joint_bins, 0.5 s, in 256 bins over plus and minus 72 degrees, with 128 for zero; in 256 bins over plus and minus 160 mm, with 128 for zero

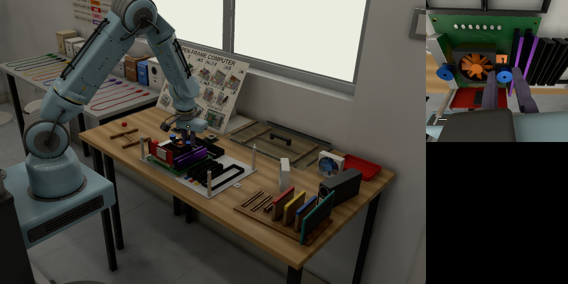R joints 28 36 20 119 -33 33 -11, 492 -95 84, 1 0 -100, 23 -97 0, 22. Torso joints 475. Base. Camera -375 -1028 742, 65 60 -46, 68 -73 0

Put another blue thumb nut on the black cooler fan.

109 127 102 124 161 127 210 58 128 128 128 128
